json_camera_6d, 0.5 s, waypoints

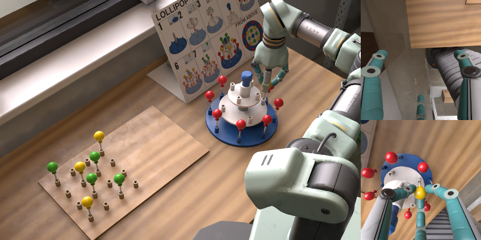R 250 -106 1421, 2 67 74, 70 52 -49, 23, tips 0 -19 146, 16 9 146, -17 10 146. L -256 332 758, 1 67 74, 31 -71 64, 142, tips 0 82 147, 71 -41 147, -71 -41 147. Base. Camera 1887, 0 -67 -74
{"right": {"position": [0.250, -0.106, 1.421], "rotation": [0.717, -0.528, 0.456, 0.697, 0.521, -0.492], "gripper": 0.023, "thumb": [0.000, -0.019, 0.146], "index": [0.016, 0.009, 0.146], "middle": [-0.017, 0.010, 0.146]}, "left": {"position": [-0.256, 0.332, 0.758], "rotation": [-0.951, -0.225, 0.211, 0.308, -0.707, 0.637], "gripper": 0.142, "thumb": [0.000, 0.082, 0.147], "index": [0.071, -0.041, 0.147], "middle": [-0.071, -0.041, 0.147]}, "base": [0.000, 0.000, 0.000]}

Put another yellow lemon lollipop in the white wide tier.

{"right": {"position": [0.250, -0.106, 1.421], "rotation": [0.717, -0.527, 0.456, 0.697, 0.522, -0.492], "gripper": 0.035, "thumb": [0.000, -0.025, 0.146], "index": [0.022, 0.013, 0.146], "middle": [-0.021, 0.012, 0.146]}, "left": {"position": [-0.256, 0.332, 0.758], "rotation": [-0.951, -0.225, 0.211, 0.308, -0.708, 0.636], "gripper": 0.142, "thumb": [0.000, 0.082, 0.147], "index": [0.071, -0.041, 0.147], "middle": [-0.071, -0.041, 0.147]}, "base": [0.000, 0.000, 0.000]}
